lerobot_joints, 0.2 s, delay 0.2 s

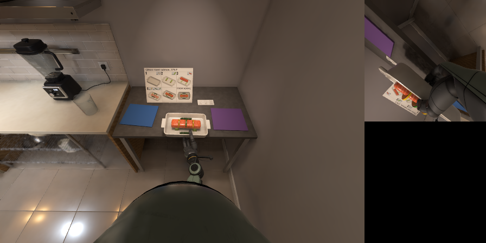R joints 15 -11 96 69 -26 107, 630 -48 975, 90 16 41, 40 8 -91, 43, tips 21 30 147, 27 93 150, 5 93 150, -17 90 146. Torso joints 748. Base. Head 0 50. Camera 109 0 1723, 64 0 -77, 0 -100 0
{"j1.pos": 14.6, "j2.pos": -10.5, "j3.pos": 96.5, "j4.pos": 69.0, "j5.pos": -26.1, "j6.pos": 107.4, "grip.pos": 38, "thumb_x.pos": 21.3, "thumb_y.pos": 30.2, "thumb_z.pos": 146.8, "index_x.pos": 27.4, "index_y.pos": 92.5, "index_z.pos": 150.2, "middle_x.pos": 4.7, "middle_y.pos": 92.5, "middle_z.pos": 149.9, "ring_x.pos": -16.5, "ring_y.pos": 90.4, "ring_z.pos": 145.5, "t1.pos": 747.8, "forward.pos": 0.0, "left.pos": 0.0, "turn_left.pos": 0.0, "pan.pos": 0.1, "tilt.pos": 50.1}

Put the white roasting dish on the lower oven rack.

{"j1.pos": 14.5, "j2.pos": -10.8, "j3.pos": 98.0, "j4.pos": 71.9, "j5.pos": -25.9, "j6.pos": 105.5, "grip.pos": 25, "thumb_x.pos": 21.3, "thumb_y.pos": 60.2, "thumb_z.pos": 137.8, "index_x.pos": 26.4, "index_y.pos": 64.0, "index_z.pos": 143.8, "middle_x.pos": 5.7, "middle_y.pos": 74.5, "middle_z.pos": 145.0, "ring_x.pos": -16.3, "ring_y.pos": 81.9, "ring_z.pos": 144.2, "t1.pos": 748.3, "forward.pos": -0.1, "left.pos": 0.0, "turn_left.pos": 0.0, "pan.pos": 0.2, "tilt.pos": 50.1}
